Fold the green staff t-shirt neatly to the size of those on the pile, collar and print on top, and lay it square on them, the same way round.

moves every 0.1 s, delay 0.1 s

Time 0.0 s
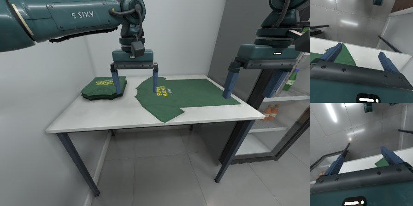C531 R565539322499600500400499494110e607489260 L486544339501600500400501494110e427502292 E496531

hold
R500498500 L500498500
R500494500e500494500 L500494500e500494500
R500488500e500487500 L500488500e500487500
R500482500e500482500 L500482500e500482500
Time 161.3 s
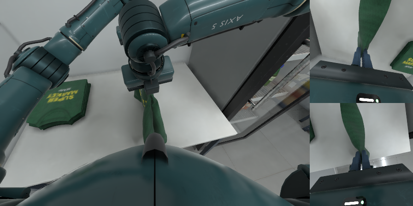C550 R494565318499591542597490523006e568499303 L482565367508599509403510477007e430540312 E500550

R460489493500500503500e467495499 L460489492499500503500e465479490
R457490492499500503500 L457490492499500503500e463477486
R452490491499500503500 L453491491499500503500e462480483
R451493491500500503500 L451493490499500503500e465486482
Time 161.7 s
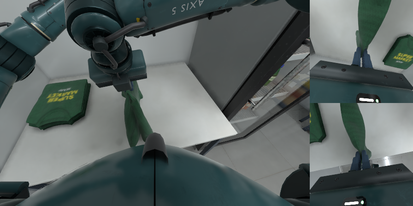C550 R477560315495591541597495523006e553497302 L466560364504600508403506477007e415531307 E500550

R454495491500500503500 L453495491499500503500e469488482
R459497492500500503500 L458497493499500503500e475494484
R469498495500500503500 L469498495499500502500e482498488
R478500496 L478500496
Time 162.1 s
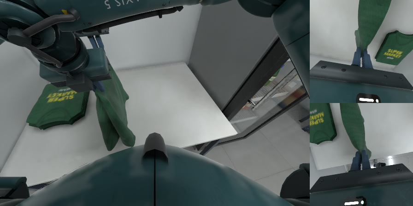C550 R458557311492591540597498523006e536498300 L446558360500600507403502477007e401526300 E500550

R489500498 L489500498
R496500499 L496500499500500501500
hold
hold
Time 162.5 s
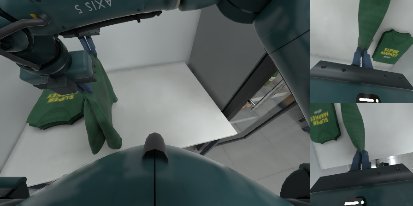C550 R452558310491591540597500523006e531499298 L440558359499600507403501477007e398527298 E500550

hold
hold
hold
hold
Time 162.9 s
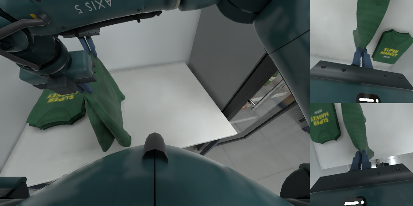C550 R451558310491591540597500523006e531499298 L440558359499600507403500477007e398527298 E500550

hold
hold
hold
hold
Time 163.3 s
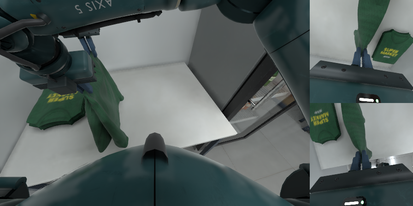C550 R452558310491591540597500523006e531499298 L440558359499600507403500477007e398527298 E500550

hold
hold
hold
hold
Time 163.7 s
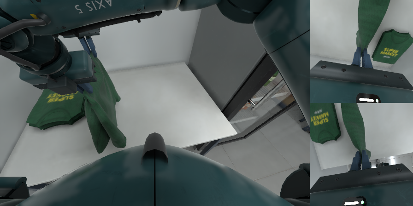C550 R452558310491591540597500523006e531499298 L440558359499600507403500477007e398527298 E500550

hold
hold
hold
hold
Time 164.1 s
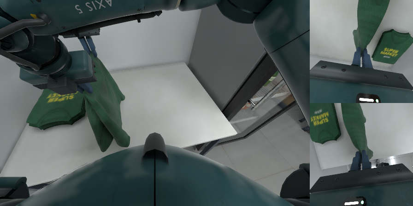C550 R452558310491591540597500523006e531499298 L440558359499600507403500477007e398527298 E500550

hold
hold
hold
hold
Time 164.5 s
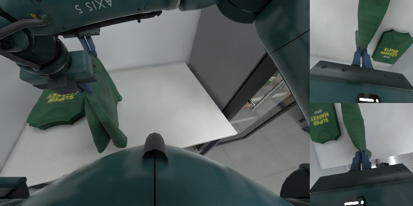C550 R452558310491591540597500523006e531499298 L440558359499600507403500477007e398527298 E500550

hold
hold
hold
hold
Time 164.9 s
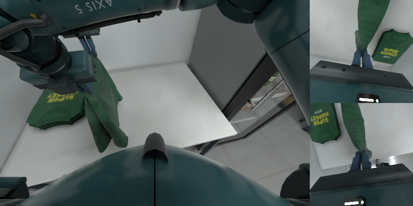C550 R452558310491591540597500523006e531499298 L440558359499600507403500477007e398527298 E500550

hold
hold
hold
hold
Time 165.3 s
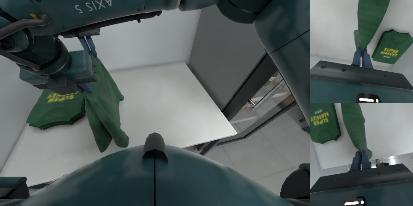C550 R452558310491591540597500523006e531499298 L440558359499600507403500477007e398527298 E500550

hold
hold
hold
hold
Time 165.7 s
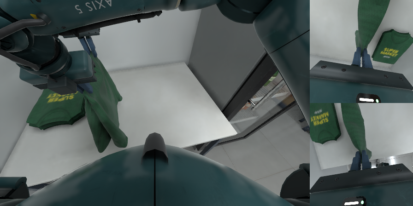C550 R452558310491591540597500523006e531499298 L440558359499600507403500477007e398527298 E500550

R501501500 L502502500
R503504501499500501500 L503504500500500501500
R506507501499500502500 L505507501499500502500
R508509501 L508509502499500502500
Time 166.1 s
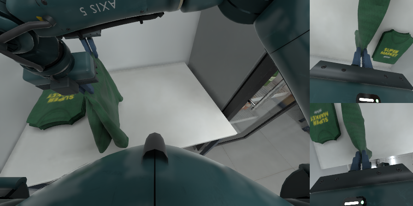C550 R452559310490591539597501523006e532500299 L440560359498600506403499477007e398527298 E500550

R511511502500500502500 L511511502500500502500
R513513503500500503500 L514512502500500502500
R516513503499500503500 L516513503499500503500
R518513503499500503500 L518513504499500503500
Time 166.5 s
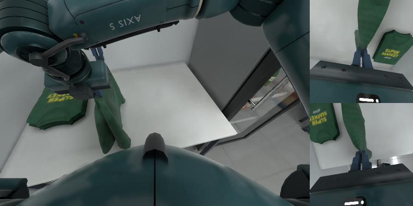C550 R457564311487591539597504523006e537501301 L445565360495600505403496477007e401528300 E500550

R522513504499500503500 L521513504499500503500
R524512504499500503500 L524512504500500503500
R527513505499500503500 L527512505500500503500
R528513505499500503500 L528513505499500503500
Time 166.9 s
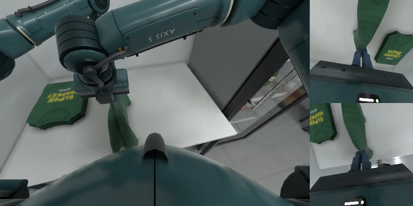C550 R467570313482591538597509523006e547503305 L455570362490599505403491477007e409530305 E500550

R528513505499500503500 L528513505499500503500
R528513505499500503490 L528513505500500503500
R527514505499500503500 L528513505500500503500e527501508
R527514505 L527514505e526501507
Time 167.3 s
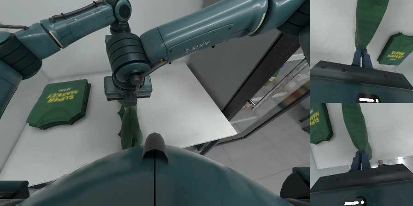C550 R479575315478590537596514523005e561506307 L467576364485599503404487477006e420532309 E500550

R527514504500500501500 L527514505500500501500
R526515504500500501500 L526515504500500501500
R526515504e527508497 L527515504500500501500
R526515504499500501500e527507495 L526515504500500501500
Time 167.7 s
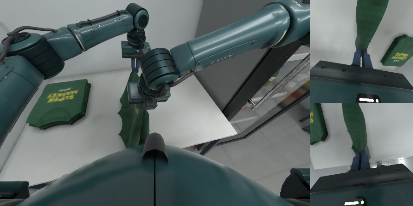C550 R490582317476590536596516523005e574510307 L479582366483599503404484477006e432533312 E500550

R525515503 L525515504500501501500
R524515503500500501500 L524515504
R523515503 L523515503500500501500
R523515503 L522515503
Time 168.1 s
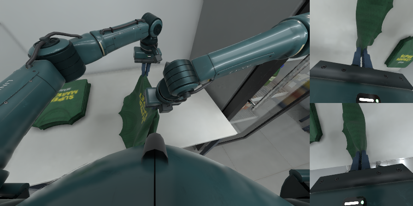C550 R501588318475590536596517523005e585514305 L489589368482598502404483478006e444536313 E500550

R520513502 L520513503
R516511502 L517511502
R512509501e509504496 L512509501
R508507500e507501497 L508506501
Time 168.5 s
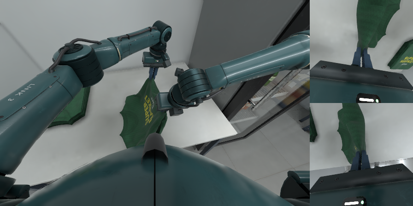C550 R509594320475590536596517523005e593519302 L497594368482598502404482477006e455539312 E500550

R504503500 L504502501
hold
L500500500
hold
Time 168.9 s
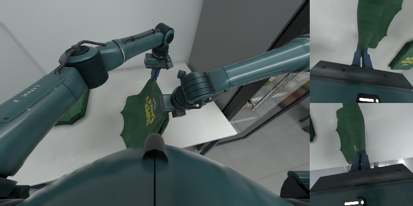C550 R511595320475590536596517523005e595519301 L499596369482598502404483478006e458540311 E500550

hold
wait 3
R500503500 L500502500
R500509500e500509500 L500509500e499507500
R500517500e501518500 L500518500e499516500
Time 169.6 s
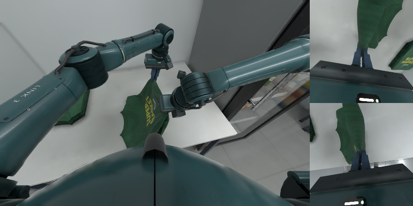C550 R511596320475590536596517523005e595519301 L499596369482598502404483477006e458540312 E500550

R500523500e500523500 L500524500e500522500
R500526500e500525501 L500525500e500524500
R500525500e500524501 L500524500e500523500
R500520500e501520500 L500520500e500520500
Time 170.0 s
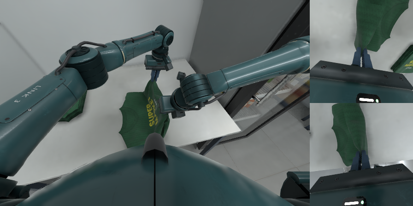C550 R511597320475590536596517523005e595519302 L499597369482598502404483477006e458539312 E500550

R500518500e501519499 L500519500e500519500
R500520500e501520499 L500520500e500521500
R500519500e501520499 L500519500e499521500
R500514500e501516498 L500514500e499517500
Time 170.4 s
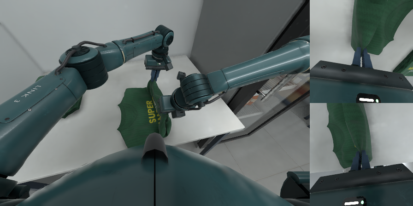C550 R511597320475590536596517523005e595519302 L499597369482598502404483477006e458539312 E500550

hold
hold
hold
hold
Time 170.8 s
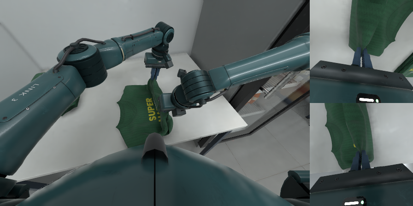C550 R511594320475590536596517523005e595518301 L499595369482598503404483477006e458539312 E500550

hold
hold
R503503500 L504503500500500499500
R507506501500500498500 L508506501500500498500
R512510502501500496500 L512510502501500496500
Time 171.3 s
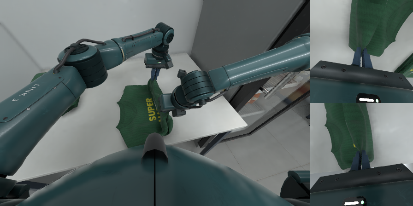C550 R511595320475590536596517523005e595519301 L500596369482598503404483477006e459539312 E500550

R516513503501500495500 L515513503502500495500
R518516503501500495500 L518515503502500494500
R520517503502500494500 L520516503502500493500
R519517502502500493500e499503501 L519517503502500493500
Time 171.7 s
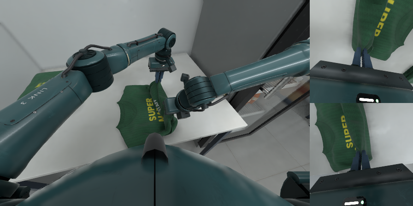C550 R518600321481591537597510523005e597521300 L506601370489599504403491477006e462542311 E500550

R516516502502500492500 L516517502502500493500
R514516502502500492500 L514516502502500492500
R513517502502501491500 L514517502502500491500
R513515502502501491500 L513515502502500491500
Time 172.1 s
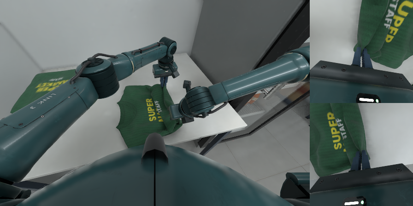C550 R525608322492591540597499524005e596523301 L513609370500600507403502477006e465547309 E500550

R512515501502500491500 L512515501502500491500
R511515501502500491500 L511515502502500491500
R509514501502500491500 L509515501502500491500
R508513501502500491500 L508513500502500492500
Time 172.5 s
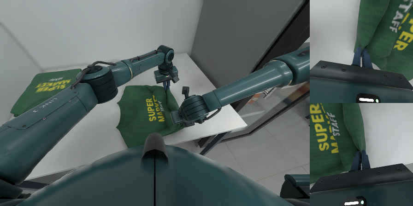C550 R530615322504590543596485523005e592526304 L518615371513599510404515477006e462552309 E500550

R506511500502500492500e487505507 L506511500502500493500
R504508500502500494500e487502506 L504508500502500494500
R503506500501500496500 L502506500501500496500
L501503501500500498500
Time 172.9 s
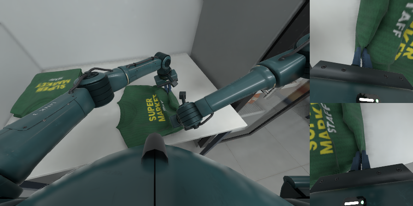C550 R533619323514588545594474522005e587528307 L521620371524596513406526478006e458556309 E500550

L501502500
R500501500
hold
hold
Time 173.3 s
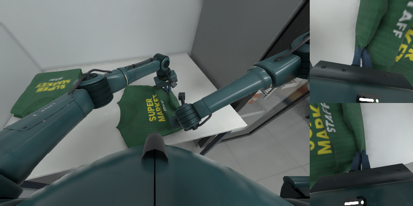C550 R533620323515588546593472522005e586529307 L521621371525596513407528478006e458557309 E500550

hold
R501501500500500500517 L500501500500500500516
hold
R500500500
L500500500
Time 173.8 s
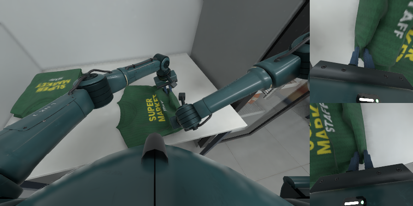C550 R533620323515588546593472522020e586529307 L521621371525596513407528478020e458557309 E500550

R499500500500500500510 L500500500500500500510
hold
hold
hold
